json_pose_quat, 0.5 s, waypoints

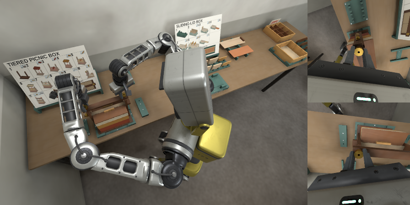R 409 -37 272, 1 0 -100, 37 93 1, 25. L 544 120 272, 0 0 -100, 37 -93 0, 24. Base. Camera 115 294 958, 17 -46 -87, -90 -44 6
{"right": {"position": [0.409, -0.037, 0.272], "rotation": [0.003, 0.187, 0.982, 0.002], "gripper": 0.025}, "left": {"position": [0.544, 0.120, 0.272], "rotation": [0.000, 0.982, 0.190, 0.000], "gripper": 0.024}, "base": [0.000, 0.000, 0.000]}

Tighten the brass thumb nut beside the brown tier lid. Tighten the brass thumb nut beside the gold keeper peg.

{"right": {"position": [0.409, -0.037, 0.273], "rotation": [0.003, 0.655, 0.755, 0.002], "gripper": 0.000}, "left": {"position": [0.543, 0.120, 0.272], "rotation": [0.000, 0.948, -0.319, -0.001], "gripper": 0.000}}
